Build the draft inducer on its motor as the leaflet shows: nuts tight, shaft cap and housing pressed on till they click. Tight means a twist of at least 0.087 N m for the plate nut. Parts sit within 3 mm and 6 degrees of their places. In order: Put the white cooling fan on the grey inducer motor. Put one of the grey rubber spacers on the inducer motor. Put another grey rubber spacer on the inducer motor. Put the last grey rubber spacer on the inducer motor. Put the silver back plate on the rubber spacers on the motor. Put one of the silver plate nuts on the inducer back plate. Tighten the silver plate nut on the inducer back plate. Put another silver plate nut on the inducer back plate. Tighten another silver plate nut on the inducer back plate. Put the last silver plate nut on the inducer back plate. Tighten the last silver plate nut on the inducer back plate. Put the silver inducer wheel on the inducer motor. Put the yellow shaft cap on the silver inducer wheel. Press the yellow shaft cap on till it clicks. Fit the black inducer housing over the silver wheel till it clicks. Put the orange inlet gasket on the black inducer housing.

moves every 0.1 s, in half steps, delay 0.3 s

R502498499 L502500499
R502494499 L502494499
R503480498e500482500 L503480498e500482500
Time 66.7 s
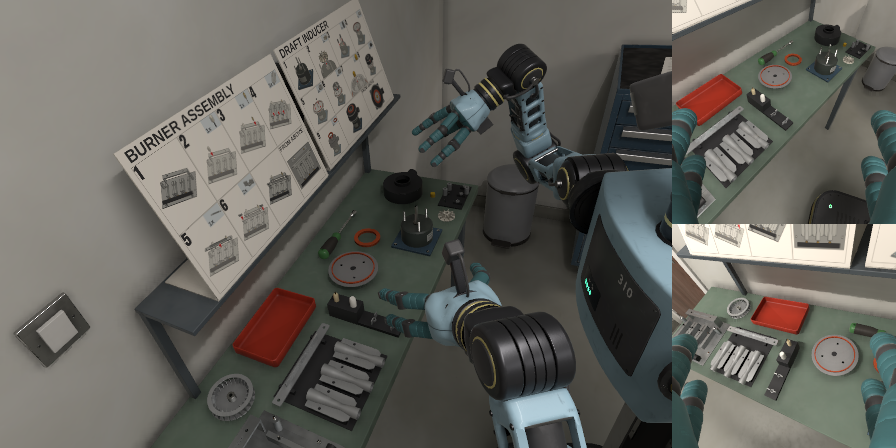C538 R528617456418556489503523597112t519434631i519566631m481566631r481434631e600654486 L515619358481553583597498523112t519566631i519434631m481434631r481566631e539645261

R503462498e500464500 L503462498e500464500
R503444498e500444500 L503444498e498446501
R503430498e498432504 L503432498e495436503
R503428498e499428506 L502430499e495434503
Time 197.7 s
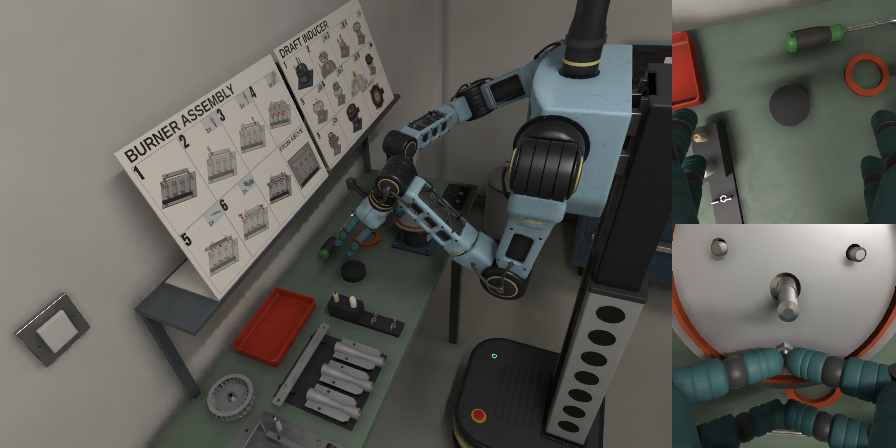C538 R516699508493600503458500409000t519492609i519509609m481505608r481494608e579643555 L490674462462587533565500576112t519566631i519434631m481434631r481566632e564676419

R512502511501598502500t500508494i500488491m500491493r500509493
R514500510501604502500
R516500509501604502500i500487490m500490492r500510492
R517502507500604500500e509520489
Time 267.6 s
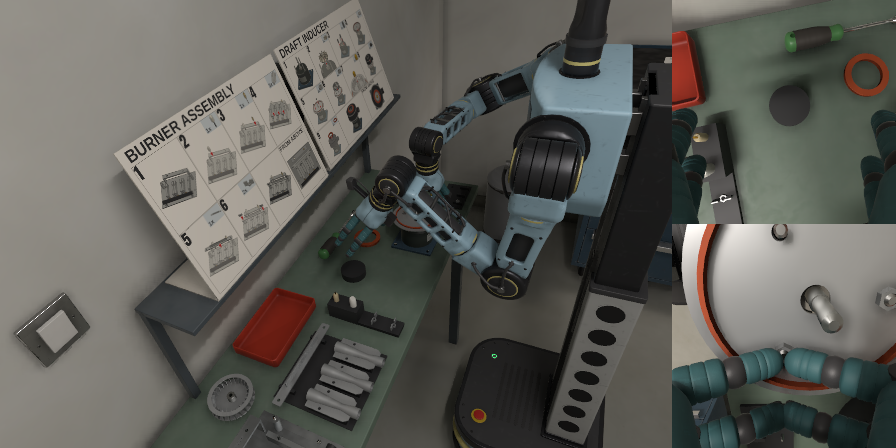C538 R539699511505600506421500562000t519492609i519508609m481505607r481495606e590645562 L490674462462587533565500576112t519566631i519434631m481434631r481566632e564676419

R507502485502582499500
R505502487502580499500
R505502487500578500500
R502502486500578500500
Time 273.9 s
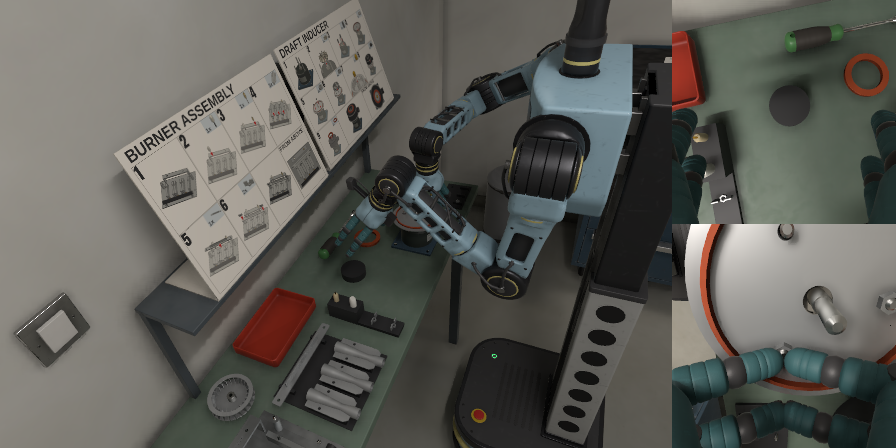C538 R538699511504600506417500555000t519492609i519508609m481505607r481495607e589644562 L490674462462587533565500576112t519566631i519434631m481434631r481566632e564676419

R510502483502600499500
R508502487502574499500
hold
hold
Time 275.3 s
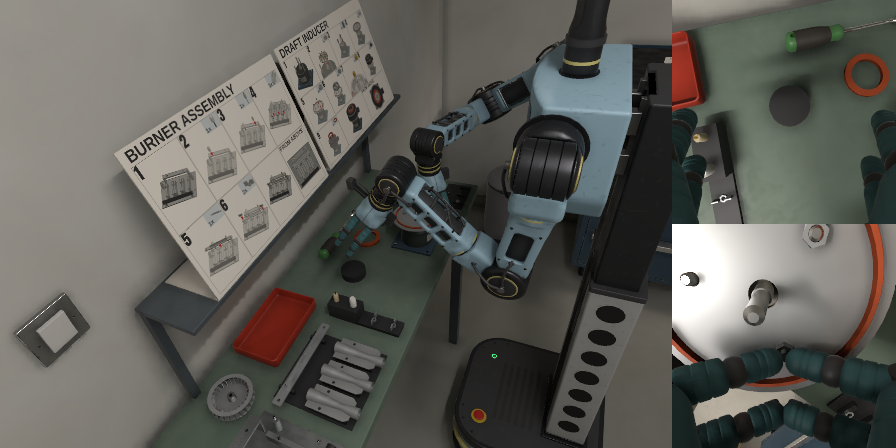C538 R541699508507600503468500595003t519490609i519510609m481507608r481492608e591649560 L490674462462587533565500576112t519566631i519434631m481434631r481566632e564676419

Rm500503501
R500498500500490500500
hold
hold
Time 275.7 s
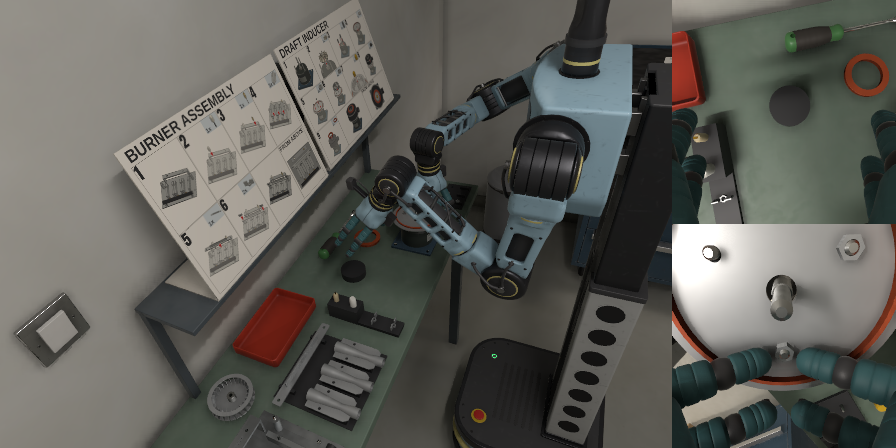C538 R540699509506600504446500584013t519486609i519515609m481513609r481487609e591647561 L490674462462587533565500576112t519566631i519434631m481434631r481566632e564676419

hold
R502500499500496500500
R500500500500486500500t500503498i500496497m500496498r500504498
R496500505500454500500t500501500i500499500m500499500r500501500
R491500509500418500500t500504498i500494497m500495497r500505497e486472512
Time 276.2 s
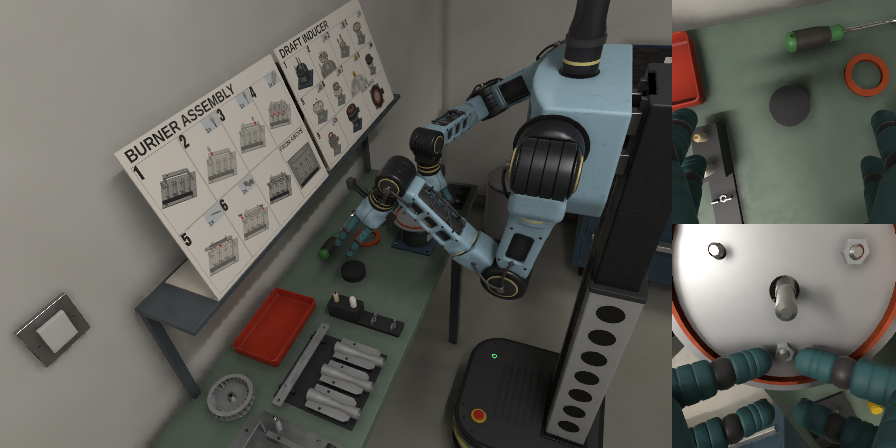C538 R540699509506600504444500583012t519486609i519514609m481513609r481486609e590647561 L490674462462587533565500576112t519566631i519434631m481434631r481566632e564676419

R485500510500388500500t500500501i500501501m500500501r500499501
R482498510500376500500t500503498i500496498m500496498r500504498
R487498506500404500500t500500501i500501502m500501502r500499502
hold
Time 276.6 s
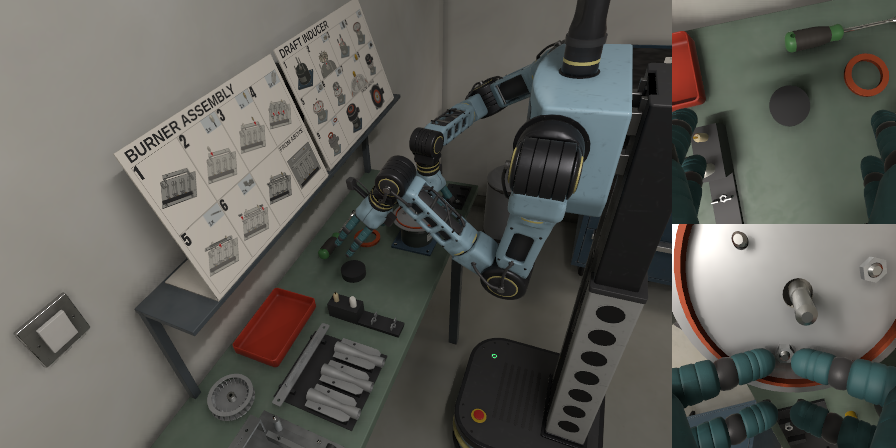C538 R539699511504600506419500559006t519489608i519511608m481510607r481489607e589644562 L490674462462587533565500576112t519566631i519434631m481434631r481566632e564676419

hold
hold
Rm500501500
hold
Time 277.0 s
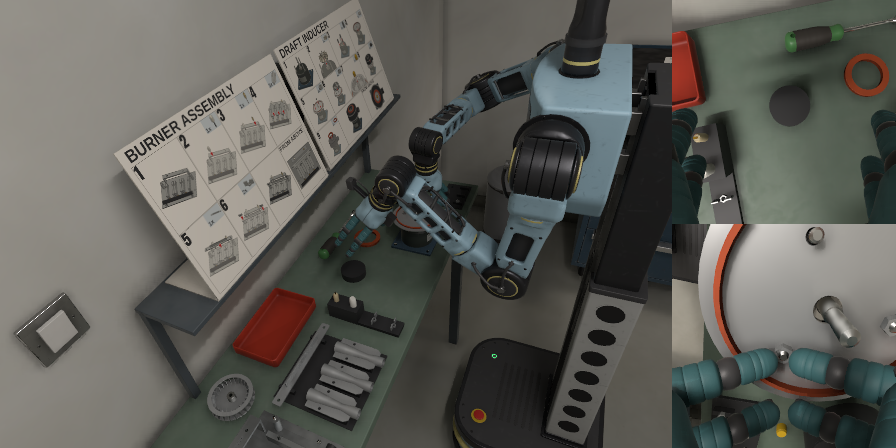C538 R537699511502600508402500522006t519489609i519511609m481511609r481489609e588641563 L490674462462587533565500576112t519566631i519434631m481434631r481566632e564676419

Rt500505500i500495500m500495500r500505500
R502500499
Rt500505500i500495500r500505500
Rt500501500i500499500m500499500r500501500
Rt500503497i500495496m500496497r500504497
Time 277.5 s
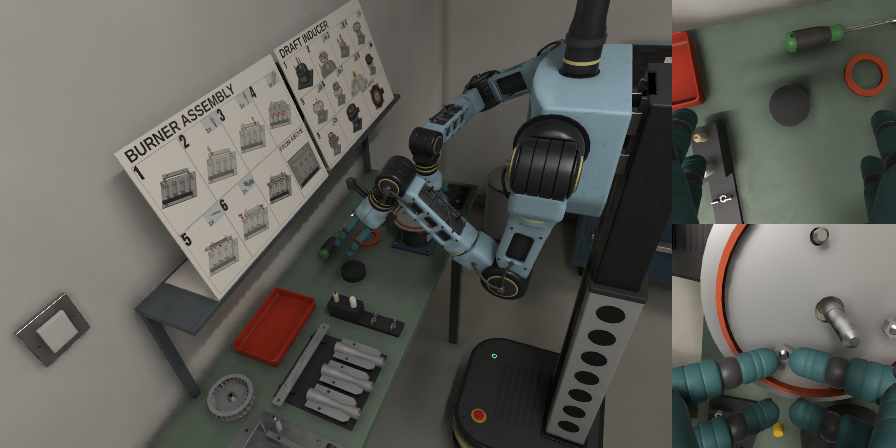C538 R537699512502600508402500521001t519492609i519509609m481508609r481491609e588641563 L490674462462587533565500576112t519566631i519434631m481434631r481566632e564676419

Ri500494495m500496496r500504496
Rt500505497i500492495m500494496r500506496
Rt500506497i500492495m500494496r500506496
Rt500506496m500494496
Ri500491494r500506496
R502502499502504499500t500506495i500490493m500493495r500507495
R506502498500530500500
R512502496500560500500t500507495i500489492m500492494r500508494
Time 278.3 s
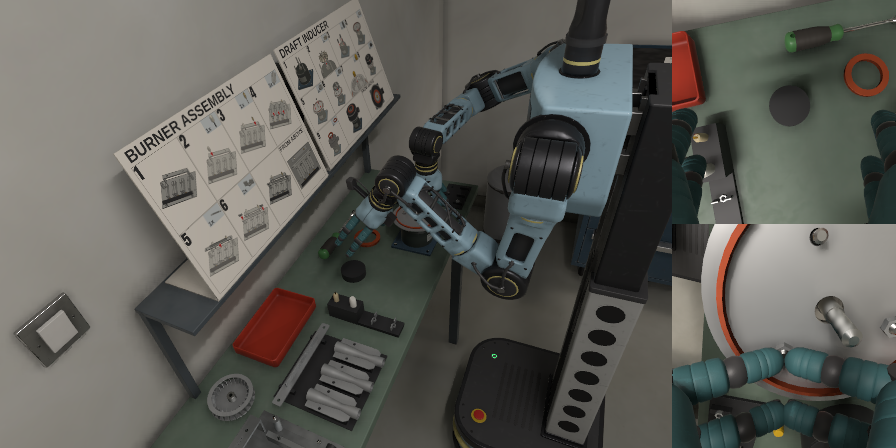C538 R537699512501600507402500521000t519492609i519508610m481506608r481494608e588641563 L490674462462587533565500576112t519566631i519434631m481434631r481566632e564676419

R514502492500586500500
R516502491502598499500t500508494i500488491m500491493r500509493
R516502489502604499500e509524489
R515502487502604499500t500509493i500486489m500490492r500510492e509524489
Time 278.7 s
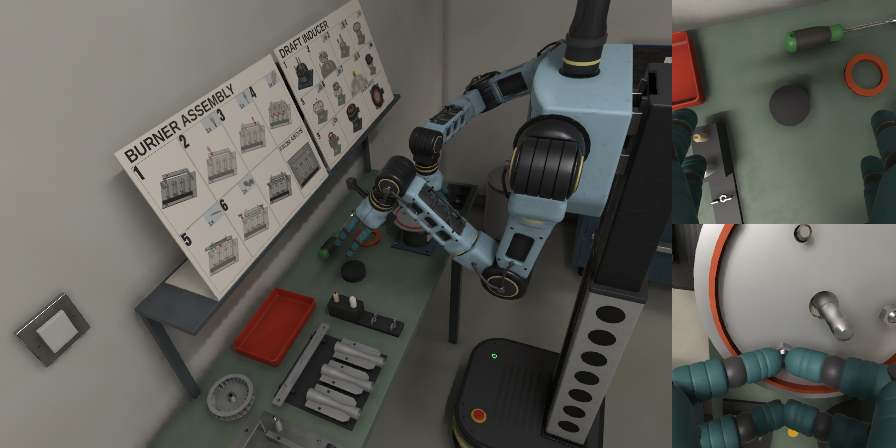C538 R538699511503600507410500543001t519492610i519509610m481505608r481495608e589643563 L490674462462587533565500576112t519566631i519434631m481434631r481566632e564676419

R511502485500606500500e510524486
R510502483500604500500t500510492i500485488m500489491r500511491e511528485
R507502483500604500500e512528482
R506502484500600500500t500511491i500484487m500488490r500512490
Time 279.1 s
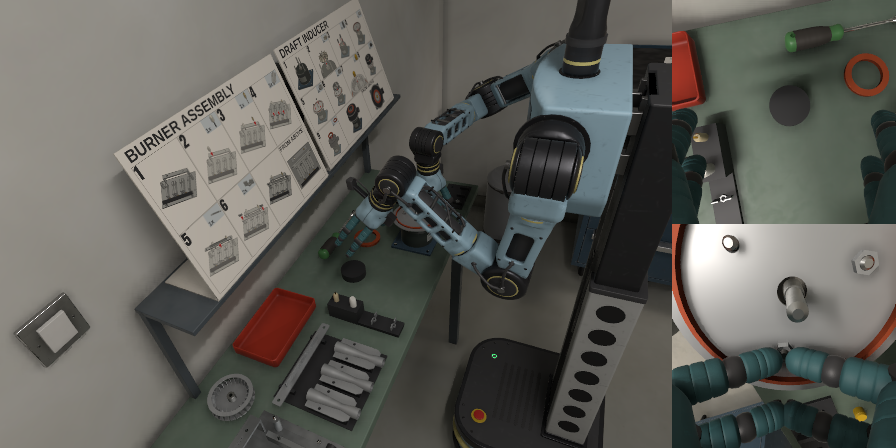C538 R540699509507600504446500584001t519492610i519509610m481505608r481495608e590647561 L490674462462587533565500576112t519566631i519434631m481434631r481566632e564676419

R505502487502574499500
hold
Rt500512490i500483485m500487488r500513488
hold
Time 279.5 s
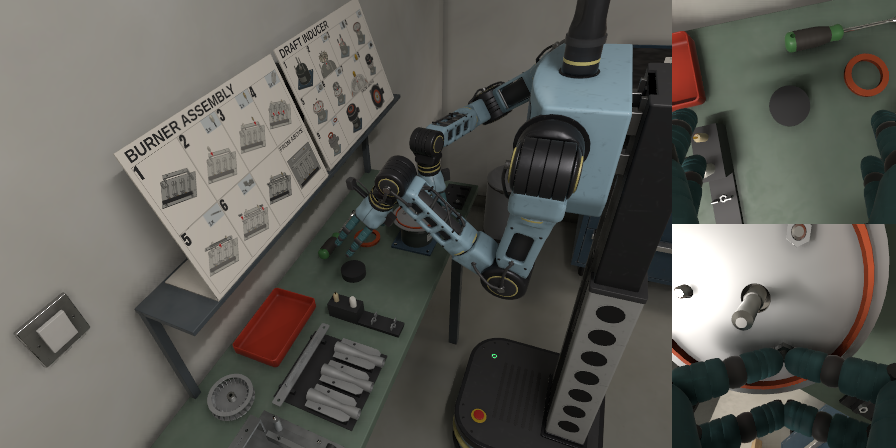C538 R541699507508600500495500600000t519492609i519508610m481505608r481495608e592651559 L490674462462587533565500576112t519566631i519434631m481434631r481566632e564676419

hold
R503502498500502500500
hold
Rt500509493i500486489m500490491r500510491
Rt500503498i500495497m500496498r500504498
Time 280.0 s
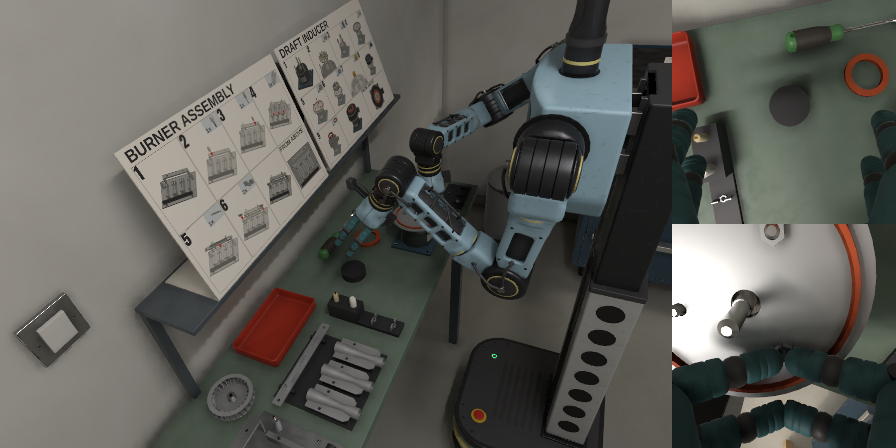C538 R541699506508600500503500600000t519492609i519508610m481505608r481495607e592651558 L490674462462587533565500576112t519566631i519434631m481434631r481566632e564676419

R503502500500496500500t500499500i500501500m500501500r500499500
R502500503500480500500t500496500i500504500m500503500r500497500
R502500506500462500500t500494500i500506500m500505499r500495499
R500500507500448500500t500494500i500507500m500506500r500494500
R500498507500444500500t500497500i500504500m500506501r500494501
R500500507500458500500i500501500
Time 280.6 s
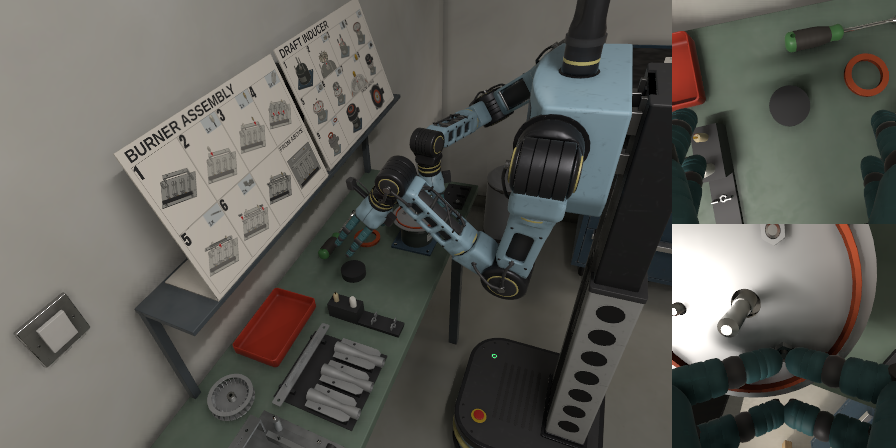C538 R541699507508600500498500600004t519490609i519510609m481507608r481493608e592651559 L490674462462587533565500576112t519566631i519434631m481434631r481566632e564676419

R501498504
R501500502500490500500
hold
hold
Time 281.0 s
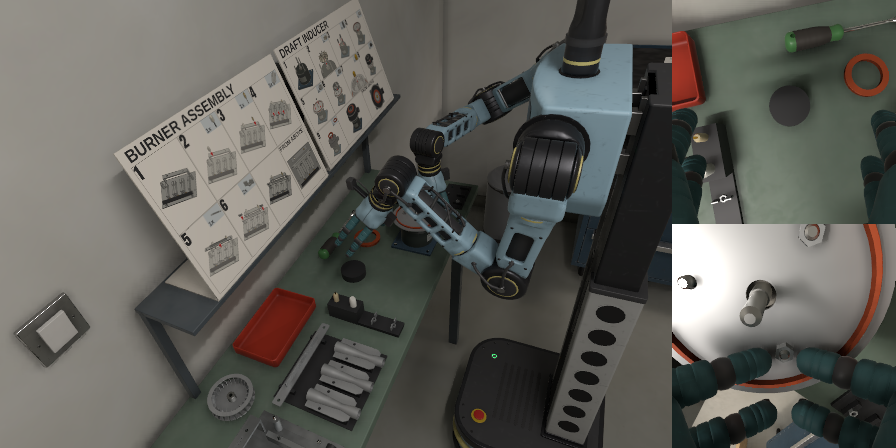C538 R541699508507600502472500596013t519486609i519515609m481513609r481487609e592649560 L490674462462587533565500576112t519566631i519434631m481434631r481566632e564676419

hold
R502498499500496500500i500499499
R500498500500488500500t500503498i500495497m500496498r500504498
R500498503500464500500t500501500i500499500m500499500r500501500
R497500507500440500500t500504498i500494497m500494497r500505497
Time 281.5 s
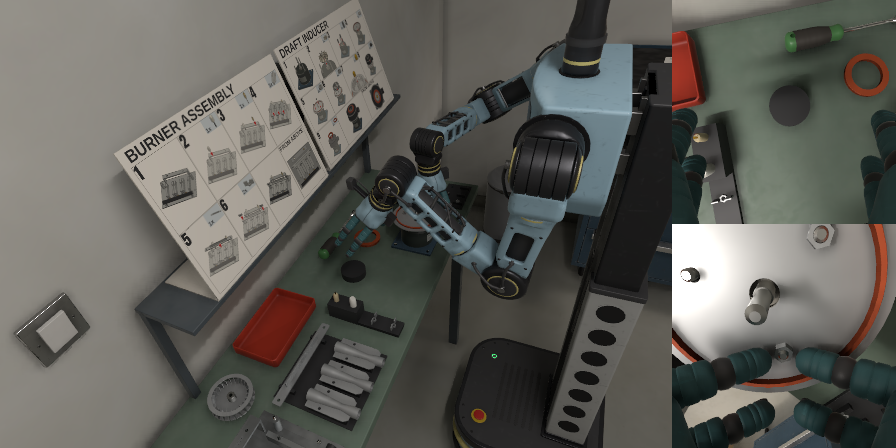C538 R540699508507600502469500595012t519486609i519514609m481514609r481486609e591649560 L490674462462587533565500576112t519566631i519434631m481434631r481566632e564676419

R495500511500418500500t500500501i500501501m500500501r500500501e488474514
R492500513500404500500t500503498i500496498m500496498r500504498e486470515
R489498512500398500500t500500501i500501502m500501502r500499502e483468514
R488498511500400500500m500501501
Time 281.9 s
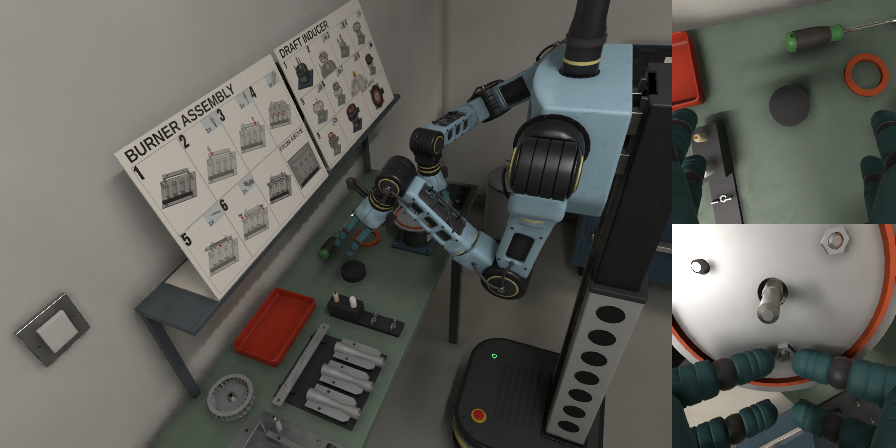C538 R540699509507600504451500587006t519488608i519511608m481511608r481489608e590647561 L490674462462587533565500576112t519566631i519434631m481434631r481566632e564676419

R492498506500426500500
hold
Ri500501500
hold
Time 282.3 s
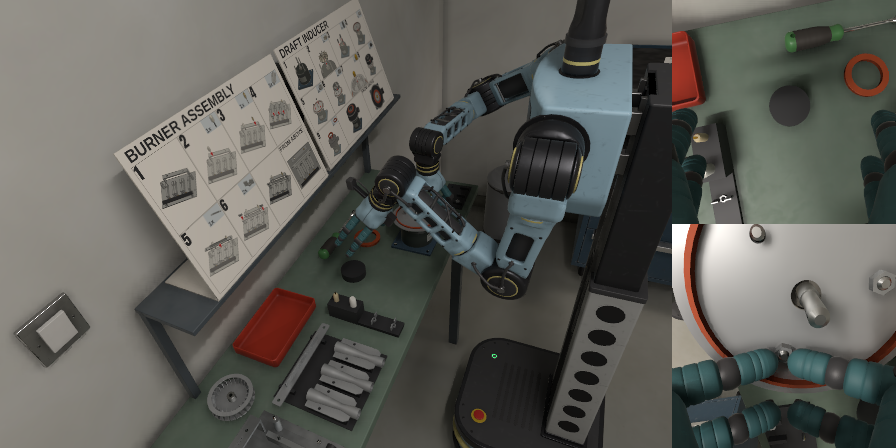C538 R538699511504600507413500550006t519489609i519511609m481510609r481489609e588643563 L490674462462587533565500576112t519566631i519434631m481434631r481566632e564676419

hold
hold
Rt500505500i500495500m500495500r500505500
R500500500
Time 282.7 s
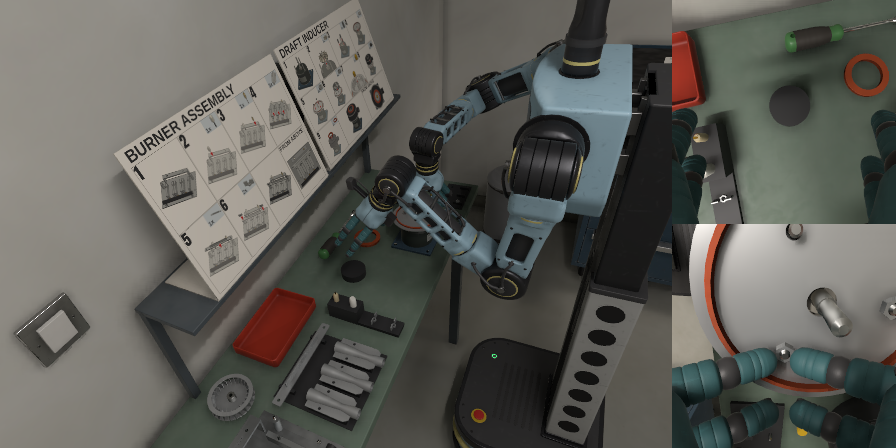C538 R538699511503600507408500539007t519489609i519512609m481511609r481489609e588642563 L490674462462587533565500576112t519566631i519434631m481434631r481566632e564676419

Rt500505500i500495500r500505500
Rt500501500i500499500m500499500r500501500
R502502499t500504496i500493495m500495496r500506495
Rt500508492i500488489m500489490r500511489
Rt500511490i500484485m500486487r500515486
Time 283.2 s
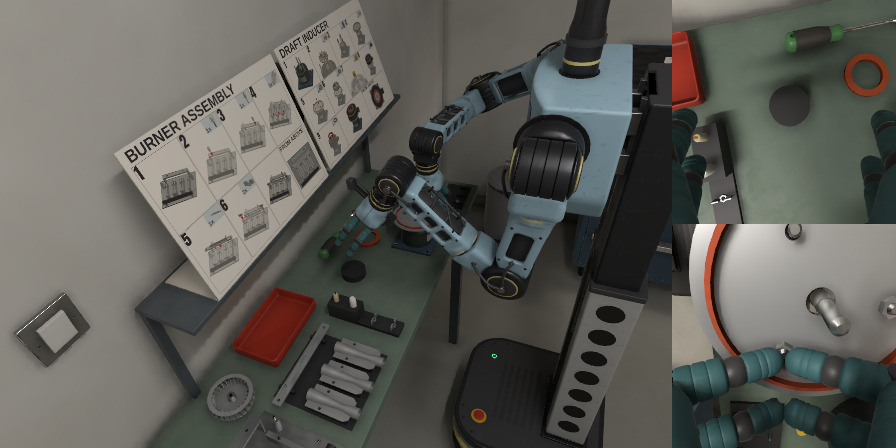C538 R538699511503600507408500539000t519492610i519509610m481507609r481493610e588642563 L490674462462587533565500576112t519566631i519434631m481434631r481566632e564676419

Rr500513488
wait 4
R503500498502516499500
R508500494502546499500
R511500492500574500500
R514502488500594500500
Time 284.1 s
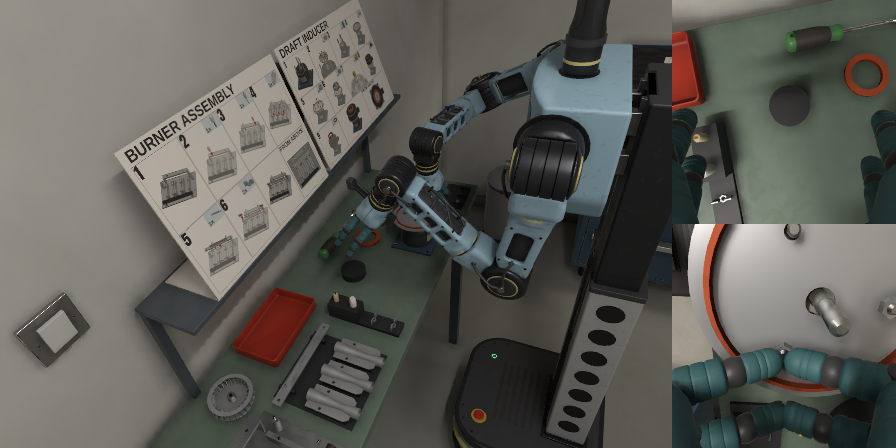C538 R538699511503600507408500540000t519492609i519508609m481505607r481495607e588642563 L490674462462587533565500576112t519566631i519434631m481434631r481566632e564676419

R512502486500602500500
R511502485500604500500e510524486
R511502485500604500500
R509502484500604500500
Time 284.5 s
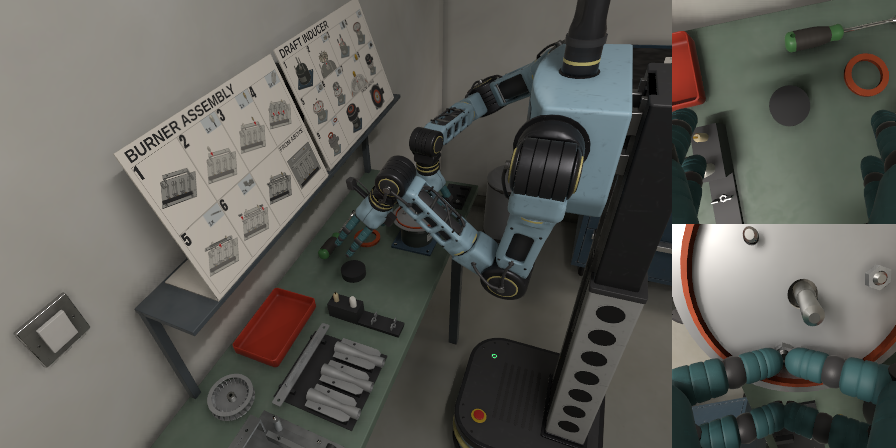C538 R539699510506600505433500574001t519492609i519509609m481505607r481495607e590646561 L490674462462587533565500576112t519566631i519434631m481434631r481566632e564676419

R507502483500604500500
R505502482502604499500
R501500484502588499500
R500500490502558499500
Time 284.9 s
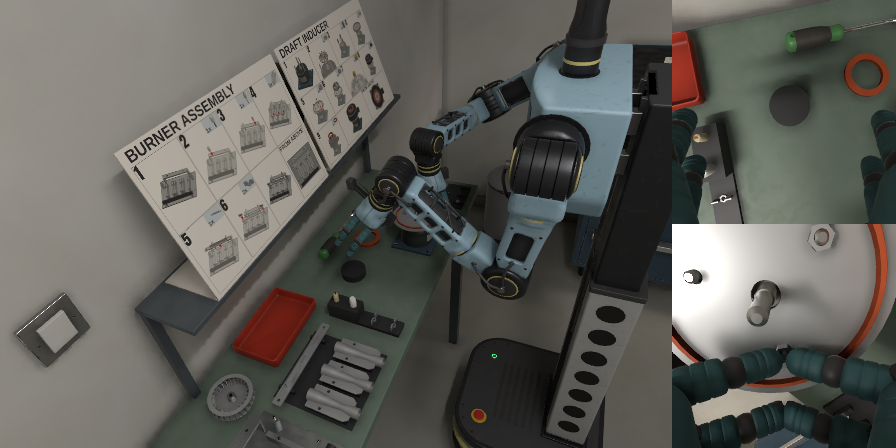C538 R541699507507600501483500598001t519492609i519509609m481505607r481495607e592650559 L490674462462587533565500576112t519566631i519434631m481434631r481566632e564676419

hold
R503502498500512500500
hold
R502502499
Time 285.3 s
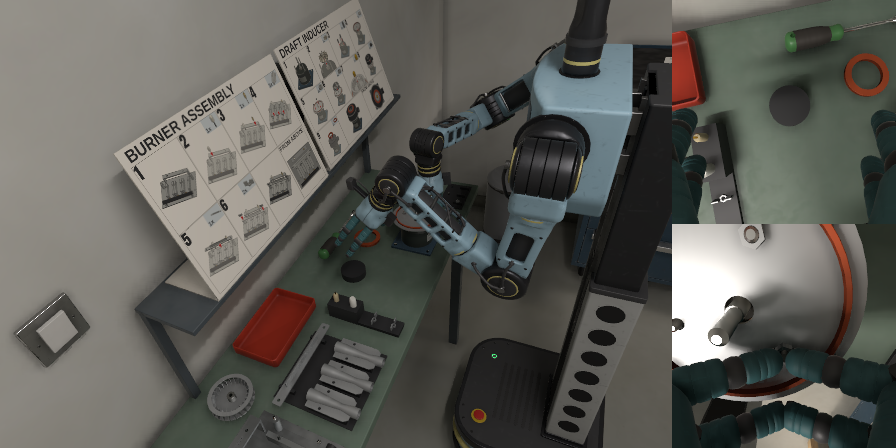C538 R540699506508600499520500598001t519492609i519509609m481505607r481495607e593653557 L490674462462587533565500576112t519566631i519434631m481434631r481566632e564676419

hold
R502500499500500500500t500506496i500491493m500493495r500507495
Rt500499500i500499500m500501500r500501500
R503500500500488500500t500498500i500502500m500502500r500498500
R503500505500472500500t500495500i500505500m500504500r500496500
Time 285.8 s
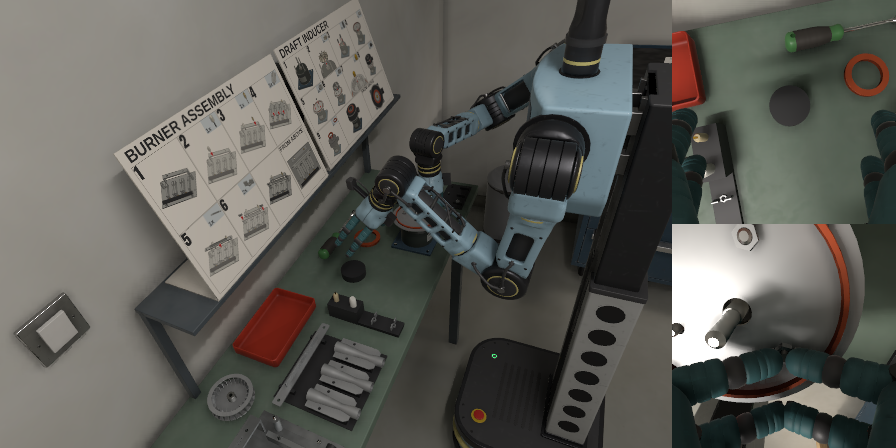C538 R540699505507600499522500598001t519492609i519509609m481505607r481495607e593653557 L490674462462587533565500576112t519566631i519434631m481434631r481566632e564676419

R503500508500454500500t500495500i500507500m500505500r500494500e492482513
R501498509500444500500i500505500m500505501r500494501
R501498509500448500500i500502500m500504501r500495501
Rm500503501
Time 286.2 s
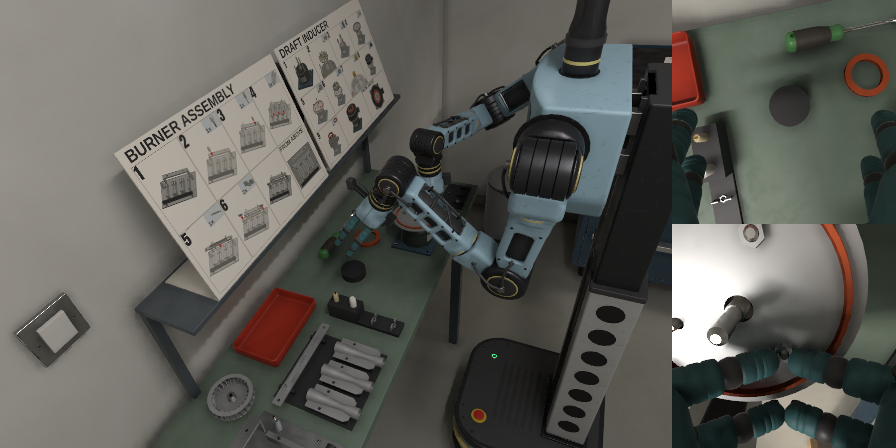C538 R541699506508600499511500599008t519488609i519512609m481509607r481491608e593652557 L490674462462587533565500576112t519566631i519434631m481434631r481566632e564676419

R501498502500482500500m500502501
hold
hold
R502500499
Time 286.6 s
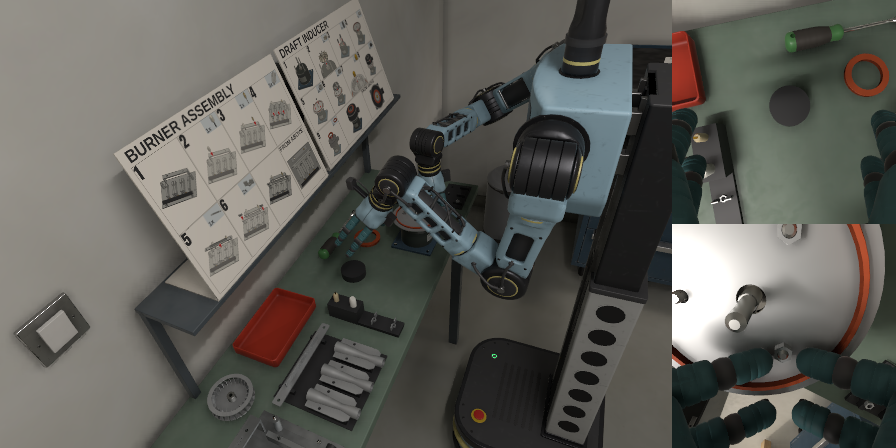C538 R541699507508600501488500599012t519486609i519515609m481513608r481487609e592650559 L490674462462587533565500576112t519566631i519434631m481434631r481566632e564676419

hold
R502488499t500496500i500503500m500504500r500495500
R502468499500498500500
R508458504500480503500i500503500m500504500
R519464513498450504500
R532480521497418507500
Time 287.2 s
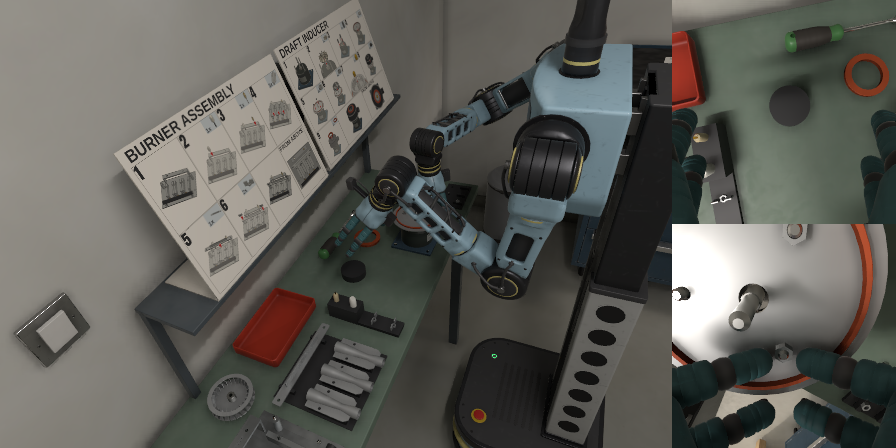C538 R541699507508600501487500599015t519485609i519516609m481515609r481485609e591650559 L490674462462587533565500576112t519566631i519434631m481434631r481566632e564676419

R542494529496392508500
R547504533494380509500e552460554
R550512536493374507500
R554518538493372505500
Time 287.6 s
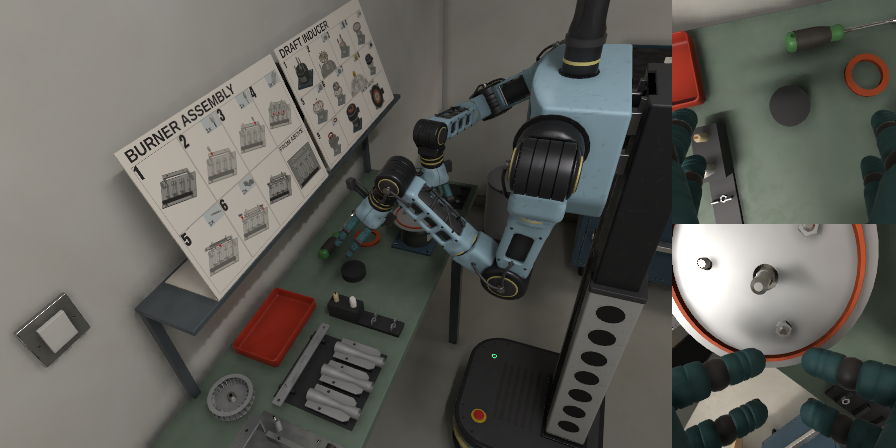C538 R543694509504600502461500592019t519482609i519518609m481518609r481482609e595646564 L490674462462587533566500576112t519566631i519434631m481434631r481566632e564676419

R556522541492372503500
R555526544493372500500
R555530547493372500500
R553532548494374499500
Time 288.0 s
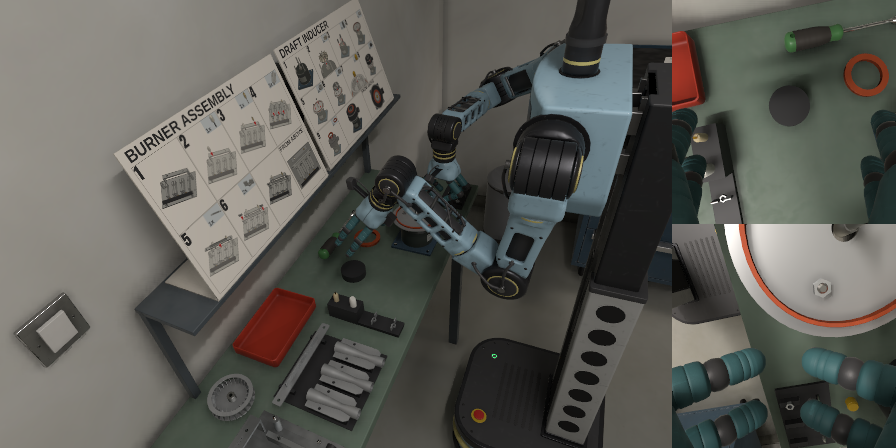C538 R551695515499600500412499547019t519482609i519518609m481518609r481482609e605640572 L490674462462587533566500576112t519566631i519434631m481434631r481566632e564676419

R552534549494380499500
R548534547496388498500
R542532546498398497500
R536530541498410497500
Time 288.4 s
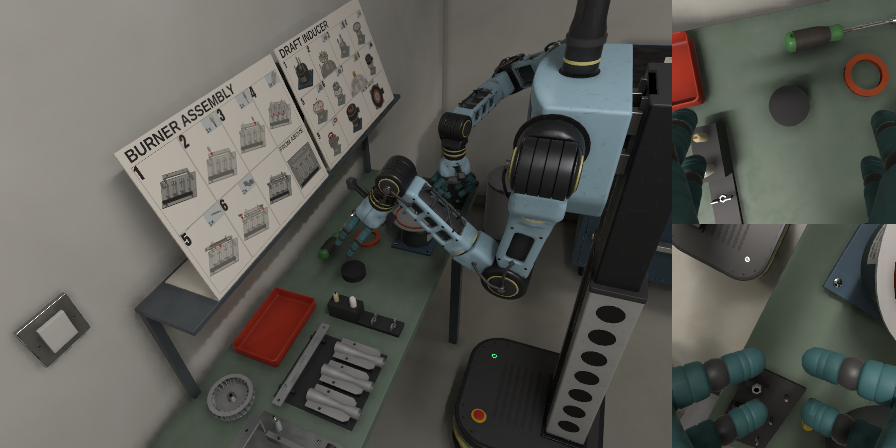C538 R559700523500600496402500480019t519482609i519518609m481518609r481482609e615634577 L490674462462587533566500576112t519566631i519434631m481434631r481566632e564676419

R531528537498420497500
R526526533499432498500e516482506
R522526528499442498500
R515524521502456499500
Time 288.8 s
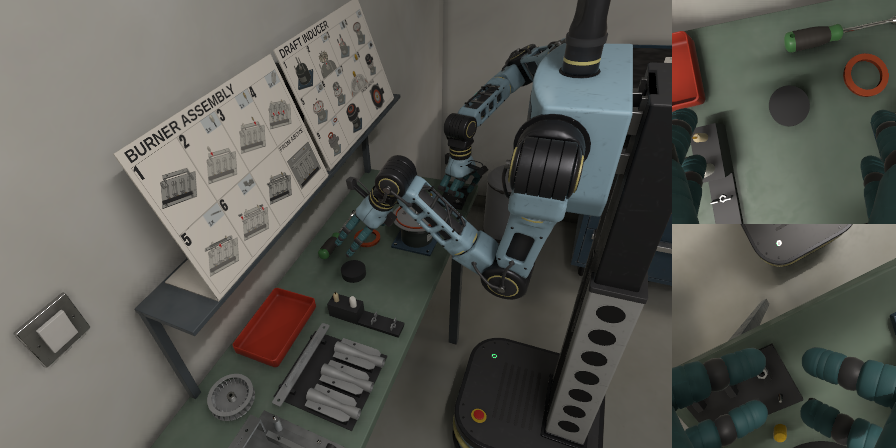C538 R566706530504600495427500432019t519482609i519518609m481518609r481482609e622631579 L490674462462587533565500576112t519566631i519434631m481434631r481566632e564676419

R509522513
R506518505502486499500
R503512500
R502508499
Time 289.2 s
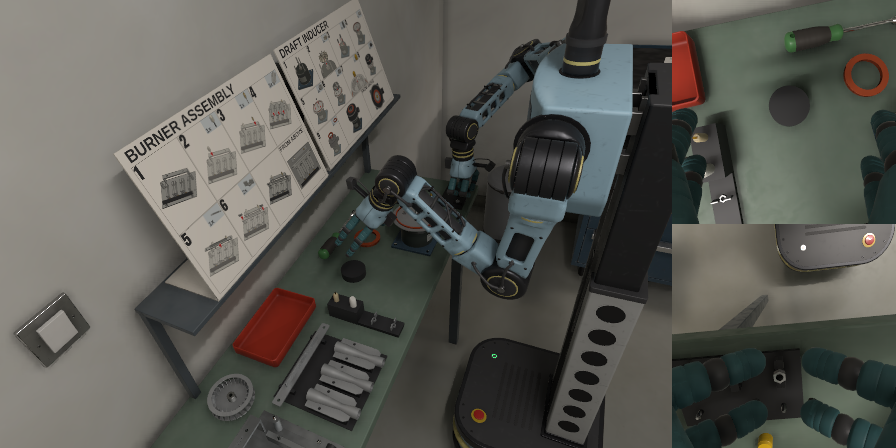C538 R569710535506600496451500413019t519482609i519518609m481518609r481482609e623629579 L490674462462587533565500576112t519566631i519434631m481434631r481566632e564676419

hold
hold
hold
hold
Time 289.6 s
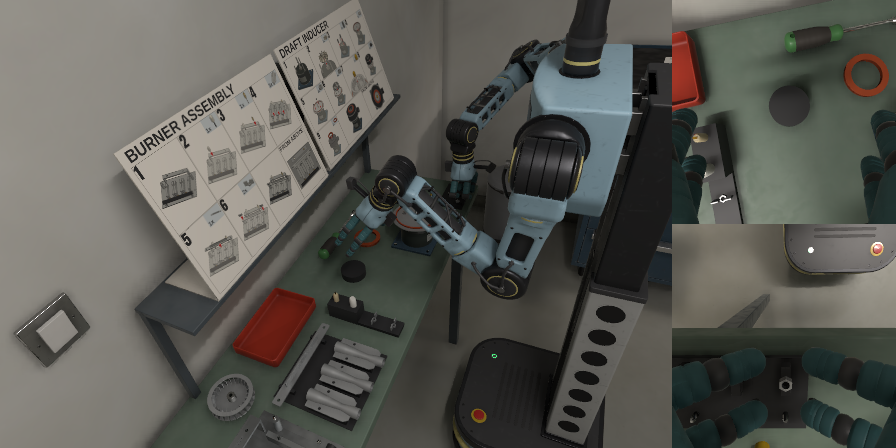C538 R569712535507600497455500411019t519482609i519518609m481518609r481482609e623630579 L490674462462587533565500576112t519566631i519434631m481434631r481566632e564676419

hold
hold
R499498496
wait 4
R503514498
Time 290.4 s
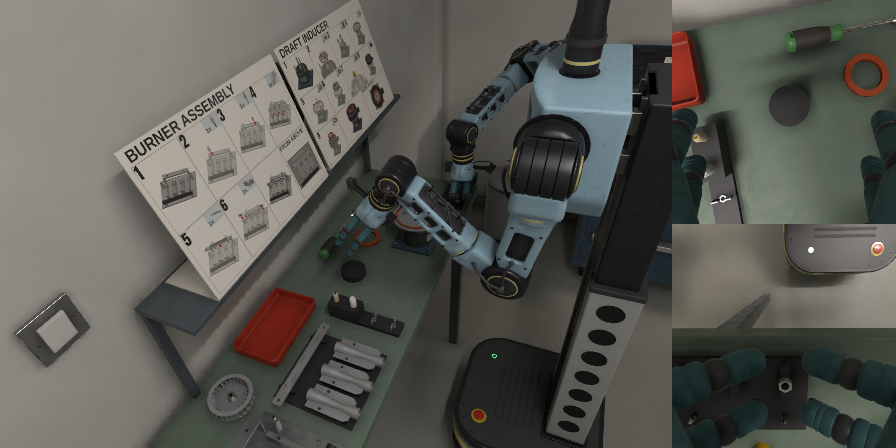C538 R569712535507600497455500411019t519482609i519518609m481518609r481482609e623630579 L490674462462587533565500576112t519566631i519434631m481434631r481566632e564676419

R502528496
R502536496
R502532496
R502520499
R502510499
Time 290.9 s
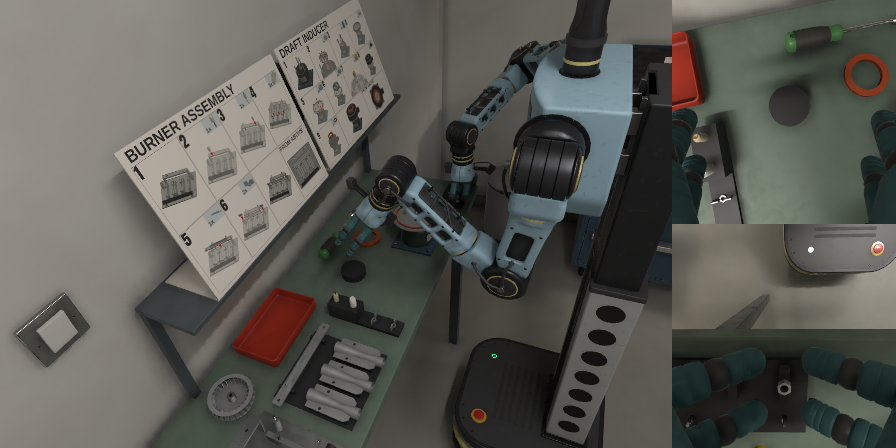C538 R569715535507600497455500411019t519482609i519518609m481518609r481482609e622631578 L490674462462587533565500576112t519566631i519434631m481434631r481566632e564676419

hold
hold
hold
Rt500505500i500495500m500495500r500505500
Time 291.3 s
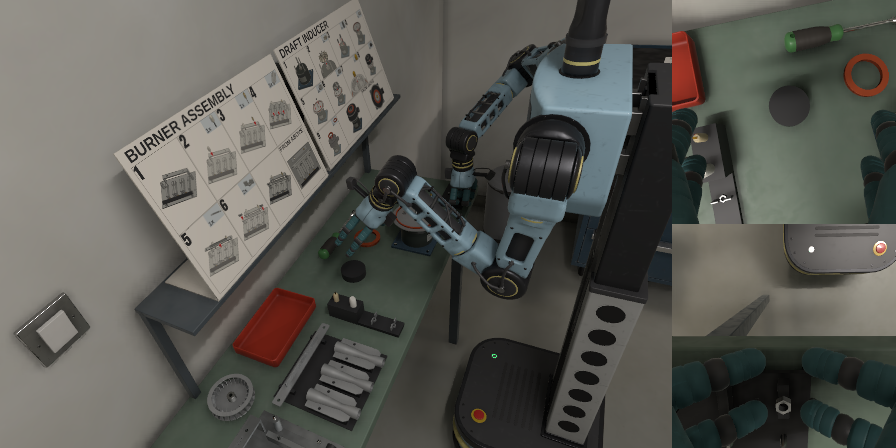C538 R569718535507600497455500411019t519482609i519518609m481518609r481482609e622632578 L490674462462587533565500576112t519566631i519434631m481434631r481566632e564676419

hold
Rt500505500i500495500
Rt500505500i500495500m500495500r500505500
Rt500505500i500495500m500495500r500505500
Rt500505500i500495500m500495500
